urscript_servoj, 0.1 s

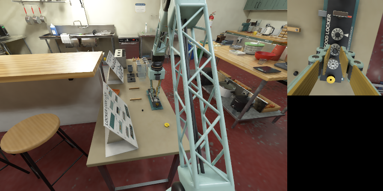R joints 27 39 99 0 42 -4, 736 -358 78, 0 0 -100, -39 -92 0, 26. Torso joints 34. Base. Head -31 36. Camera 55 165 680, 69 -41 -59, -51 -86 0
servoj([0.4694, 0.6854, 1.7270, 0.0004, 0.7327, -0.0733])
rq_move(217)
set_torso([0.034])
set_base([0.000, 0.000, 0.0000])
set_head([-0.5380, 0.6284])

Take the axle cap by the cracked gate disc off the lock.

servoj([0.4692, 0.6927, 1.7316, -0.0004, 0.7187, -0.0719])
set_base([0.000, 0.000, -0.0003])
